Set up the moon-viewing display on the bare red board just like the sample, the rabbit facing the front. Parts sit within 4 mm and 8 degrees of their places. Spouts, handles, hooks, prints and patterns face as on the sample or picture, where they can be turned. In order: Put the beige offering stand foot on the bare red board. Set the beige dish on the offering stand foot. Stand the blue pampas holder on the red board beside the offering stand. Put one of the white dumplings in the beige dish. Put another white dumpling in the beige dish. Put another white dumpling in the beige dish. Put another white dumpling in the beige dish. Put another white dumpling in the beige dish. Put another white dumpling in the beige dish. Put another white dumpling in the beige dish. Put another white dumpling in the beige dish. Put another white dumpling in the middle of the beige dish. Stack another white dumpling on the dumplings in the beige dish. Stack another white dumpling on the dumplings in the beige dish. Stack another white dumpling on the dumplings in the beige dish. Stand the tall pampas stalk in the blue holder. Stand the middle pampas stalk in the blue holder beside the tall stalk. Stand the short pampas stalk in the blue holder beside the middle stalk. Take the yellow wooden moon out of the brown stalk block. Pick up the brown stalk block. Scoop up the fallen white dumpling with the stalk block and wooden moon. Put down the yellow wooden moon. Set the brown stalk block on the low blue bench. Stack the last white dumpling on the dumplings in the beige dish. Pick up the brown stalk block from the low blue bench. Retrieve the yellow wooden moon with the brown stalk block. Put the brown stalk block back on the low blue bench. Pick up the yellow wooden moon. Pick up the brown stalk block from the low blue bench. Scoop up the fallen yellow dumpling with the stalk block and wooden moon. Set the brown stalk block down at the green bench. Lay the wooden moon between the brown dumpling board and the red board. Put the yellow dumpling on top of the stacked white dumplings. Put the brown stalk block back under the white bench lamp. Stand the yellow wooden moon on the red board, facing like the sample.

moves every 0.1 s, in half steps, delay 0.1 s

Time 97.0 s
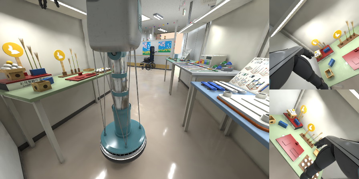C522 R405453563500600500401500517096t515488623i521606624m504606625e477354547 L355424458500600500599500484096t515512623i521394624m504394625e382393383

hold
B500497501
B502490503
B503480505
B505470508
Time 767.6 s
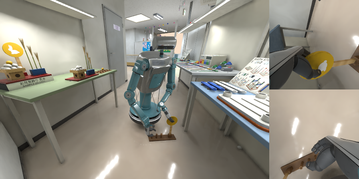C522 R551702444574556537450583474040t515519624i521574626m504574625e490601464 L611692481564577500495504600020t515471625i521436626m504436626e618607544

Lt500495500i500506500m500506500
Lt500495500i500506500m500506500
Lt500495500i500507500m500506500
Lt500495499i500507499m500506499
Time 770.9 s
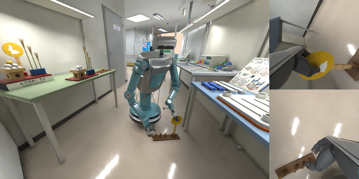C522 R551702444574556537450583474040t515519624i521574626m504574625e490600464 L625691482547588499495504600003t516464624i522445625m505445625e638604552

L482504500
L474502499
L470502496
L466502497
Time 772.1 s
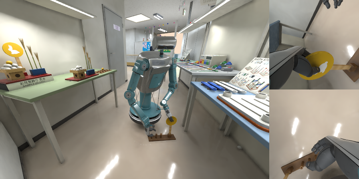C522 R551702444574556537450583474040t515519624i521574626m504574625e490600464 L608692480547588499495504600003t516464624i522445625m505445625e626606548

L484500499
hold
hold
hold
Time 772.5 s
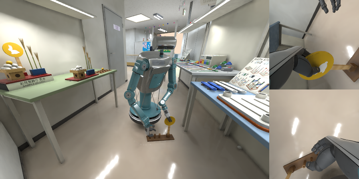C522 R551702444574556537450583474040t515519624i521574626m504574625e490600464 L604692480547588499495504600003t516464624i522445625m505445625e623607547

hold
L504498499
L506500499t503476490m499507497
L508500502
L508502502
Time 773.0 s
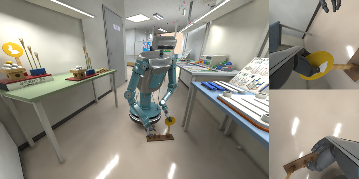C522 R551702444574556537450583474040t515519624i521574626m504574625e490600464 L605692480547588499495504600003t516464624i522445625m504445625e624607547

hold
L502504500
L502506500
L504508501
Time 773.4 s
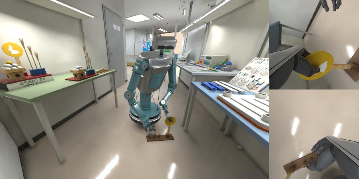C522 R551702444574556537450583474040t515519624i521574626m504574625e490600464 L606692480547588498495504600003t515463624i522445625m503445625e624607547

L505508503
L507508504
L509508504
L511510504
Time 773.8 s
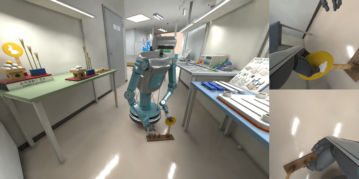C522 R551702444574556537450583474040t515519624i521574626m504574625e490600465 L606692480547588498495505600003t515463624i522446625m503445625e624607547

L511510504
hold
hold
L511508504
L513506505502498500500
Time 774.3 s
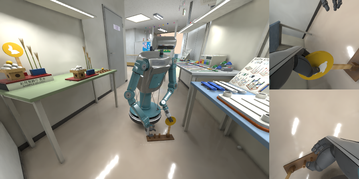C522 R551702444574556537450583474040t515519624i521574626m504574625e490600465 L607692480547588498495505600003t515463624i522445625m503445625e625607548

L518506504501498504500
L520504504
L524504505501500506500
L525504505500500508500
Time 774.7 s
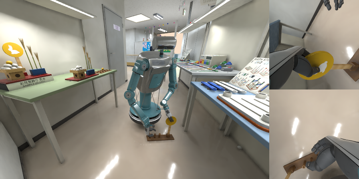C522 R551702444574556537450583474040t515519624i521574626m504574625e490600464 L608692480545589499494504600003t516463624i522445625m503445625e627606549

L529504506500500508500
L531504506500500508500
L532504504500500508500
L532504504500500508500
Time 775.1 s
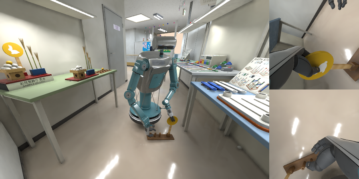C522 R551702444574556537450583474040t515519624i521574626m504574625e490600464 L613691481539592498495505600003t516463624i522445625m503445625e633605551

L527506506500500508500
L527506506500498508500
L525506505500498508500
L522506504499500506500
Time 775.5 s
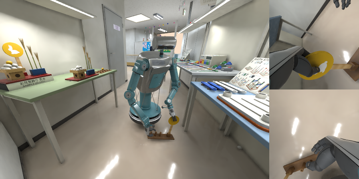C522 R551702444574556537450583474040t515519624i521574626m504574625e490600464 L617691481533594498494505600003t516463624i522445625m503445625e638604553

L518508504499500504500
L516508503501500504500
Le509496496
hold
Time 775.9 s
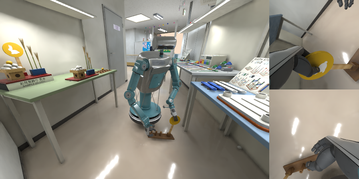C522 R551702444574556537450583474040t515519624i521574626m504574625e490600464 L620690481529596497494505600003t516463624i522445625m503445625e641603554

hold
L507508504500498500500
L511506504500498502500
L515506505502496502500
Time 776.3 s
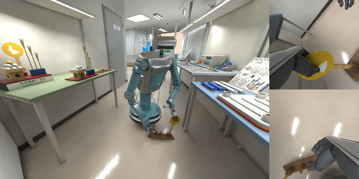C522 R551702444574556537450583474040t515519624i521574626m504574625e490600464 L620690481529596497494505600003t516463624i522445625m503445625e642602554

L518506504501494504500
L518504504499492504500
L520504504499490504500
L520506504499488504500
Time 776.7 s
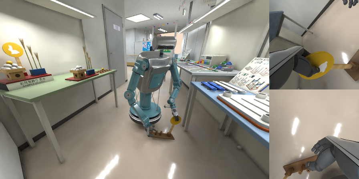C522 R551702444574556537450583474040t515519624i521574626m504574625e490600464 L623690481526596498490505599003t515463624i522446625m503445625e643602555

L519506506501486504500
L517506507501486504500
L513506507499488504500
L511506506500488502500
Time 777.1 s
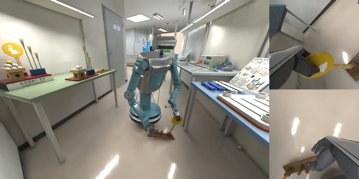C522 R551702444574556537450583474040t515519624i521574626m504574625e490600464 L626690482523597500481505598003t515463624i522446625m503444625e643602556

L507504505500490500500
hold
hold
L504506503502498500500
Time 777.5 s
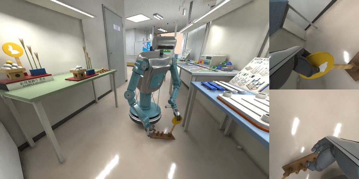C522 R551702444574556537450583474040t515519624i521574626m504574625e490600464 L627690483523597500475505597003t515463624i522446625m503444625e643602557

Li498516493m502509496
hold
hold
L504506503500498500500
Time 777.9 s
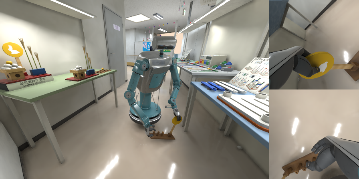C522 R551702444574556537450583474040t515519624i521574626m504574625e490600464 L627690483522597501475505597003t515463624i521446625m505444625e642602557

L504506503500496500500m500508497
L505506503500492500500
L505506505502488500500
L505506505502486498500
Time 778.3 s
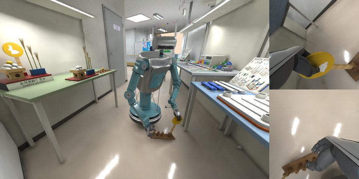C522 R551702444574556537450583474040t515519624i521574626m504574625e490600464 L628690483522597501472505596003t515463624i521446625m505444626e642602557

L505504505500486500500e493504495
L507504507500486500500
L511506508500484500500
L511506508500486502500t506476490i499515494m500509496
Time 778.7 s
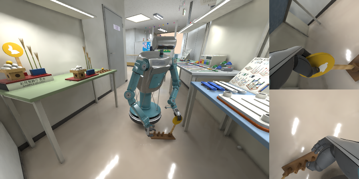C522 R551702444574556537450583474040t515519624i521574626m504574625e490600464 L628690483522597503463505593003t514463624i521446625m505444626e641603556

L513506509499488504500
L516506511499488504500
L518506514499490504500
L519506516499492506500
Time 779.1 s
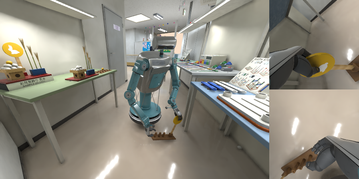C522 R551702444574556537450583474040t515519624i521574626m504574625e490600465 L630690484520598504455506589003t515463624i522446625m505444626e640603557

L519506516498496508500
L522508515496498507500
L524508515496500507500
L524510515496502509500
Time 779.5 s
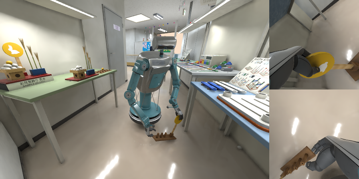C522 R551702444574556537450583474040t515519624i521574626m504574625e490600464 L634691487515599502452505587003t516463624i522446625m505444626e643602560

L524510515496504509500
L524510515496504509500
L524512513496502511500
L526512513496502511500
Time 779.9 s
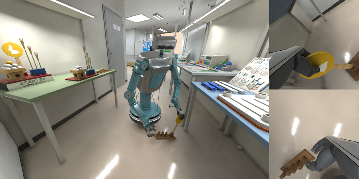C522 R551702444574556537450583474040t515519624i521574626m504574625e490600464 L639691489509600499453505588003t516463624i522446625m505444626e647599564

L524512515496502509500e519490508
L522512515496502507500
L518512512496502507500
L515510509496502507500
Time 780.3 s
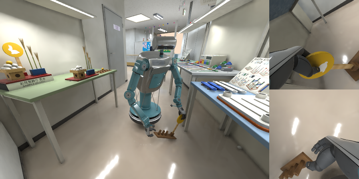C522 R551702444574556537450583474040t515519624i521574626m504574625e490601464 L643693491502600495454505589003t516463624i522446625m505444626e651597566

L513510509499500506500
L509510508499500504500
L505508505
hold
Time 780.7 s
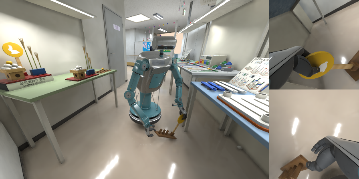C522 R551702444574556537450583474040t515519624i521574626m504574625e490601464 L646694492498600493455505589003t516463624i522446626m505444626e652596567

hold
hold
R507508507502502500500t500505500i500494500m500495500
R511516515502502498500
R516524520502502498500t500505500m500495500
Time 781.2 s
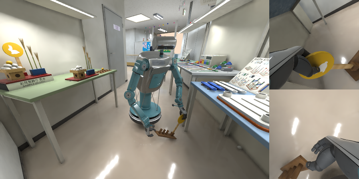C522 R551702444574556537450583475038t515520624i521573626m504573625e490601465 L646694492498600493455505589003t516463624i522446626m505445626e652596567

R518526522502504498500t500506499i500496499m500498499
R522526523500504498500t500501500i500500499m500499500
R520526522500502498500t500503499i500497499m500498499
R521524518500502498500t500507498i500495499m500497499
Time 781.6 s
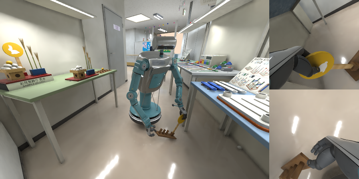C522 R555708449576554536451584477027t515526624i521567625m504569625e496603467 L646694492498600493455505589003t516463624i522446626m505445626e652596567

R522520515t500500501i500501500m499500500 Lt506476490i498516493m499509496
R520516512t500497501i500503501m500501501
R516514509
R515512505
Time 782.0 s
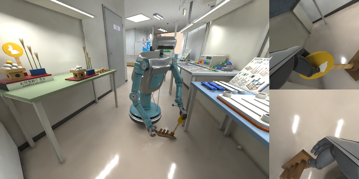C522 R559712452577553536452585478025t515528624i521567625m504568625e503605468 L646694493498600493455505589003t516463624i521446625m504445626e652596567

R515510507
R515510507
R513510505
R507506504
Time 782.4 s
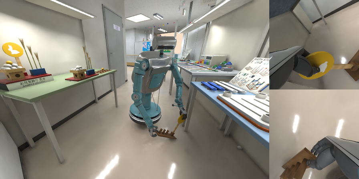C522 R563714454577553536451585478028t515526624i521568625m504568625e508606468 L646694492498600493455505589003t516463624i521446625m504445626e652596567

hold
hold
hold
Rt500505500i500495500m500495500
hold
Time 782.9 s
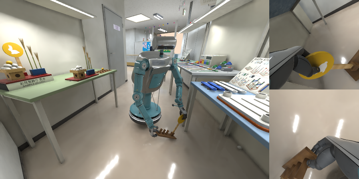C522 R564715454577553536451585478028t515526624i521568625m504568625e510606468 L646694492498600493455505589003t516463624i521446625m504445626e652596567

Ri500495500m500495500
Rt500504500i500495500m500495500
Ri500495500m500495500
Rt500503500i500495500m500495500
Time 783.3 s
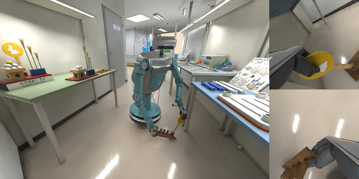C522 R563715454577553536451585478017t515531624i521562626m504562625e510606468 L646694492498600493455505589003t516463624i521446625m504445626e652596567

Rt500504500i500494500m500495500 Lt505476490i499515493m501509495
Rt500504500i500494500m500495500
Rt500501499i500498499m500499499
Rt501513496i499492497m500496498
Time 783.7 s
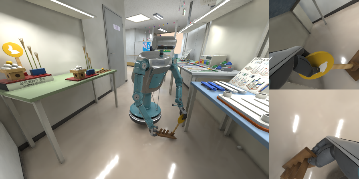C522 R563715454577553535451584478009t515533625i521557626m504557626e510606468 L646694493498600493455505589003t516463624i521446625m504445626e652596567

Rt502525490i498486493m500493496
Rt503531486i498480491m500490495
Ri499480490
Rt504530486i498479490m501489495
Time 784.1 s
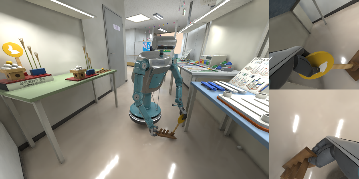C522 R564715454577553536451585478006t516535624i523556625m504556625e510606468 L646694493498600493455505589003t516463624i521446625m504445625e652596567

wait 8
L498504502
L498502500
L496500499502500498500
L496496497
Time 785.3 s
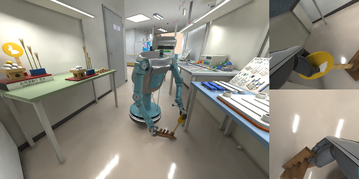C522 R563715454577554536451584478006t516535624i522556625m505556625e510606468 L646694492498600493455505589003t516463624i521446625m504445625e652596567

L498494498
L502492498500500498500
L504490499
L506490501
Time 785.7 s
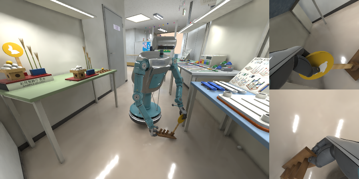C522 R563715454577554536451584478006t516535624i522556625m505556625e510606468 L646693492499600494455505589003t516463624i521445625m504445625e652596567

L506492501
L506494501t504477490
hold
hold
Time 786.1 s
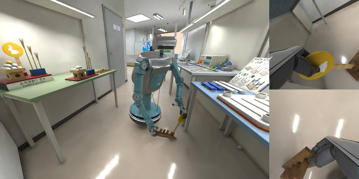C522 R564715454577554536451584478006t516535624i522556625m505556625e510606468 L647691492499600494455505589003t516463624i521446625m504445625e654595568

hold
L504494503
L505486503
L509482504
L511482504
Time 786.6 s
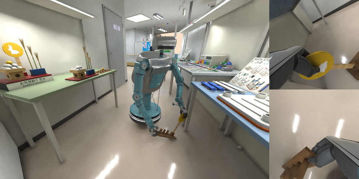C522 R564715454577554536451584478006t516535624i522556625m505556625e510606468 L647690493499600494455505589003t516463624i521446625m504445625e655594569

L511482506
L509482506
L511480506
L509480504
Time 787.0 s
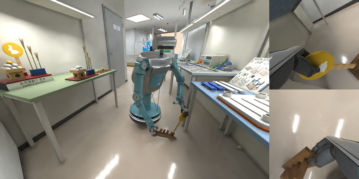C522 R564715454577554536451584478006t516535624i522556625m505556625e510606468 L650686494499600494455505589003t516463624i521446625m504445625e658591571

L511482504
L509486504
L505492503
Le507494495
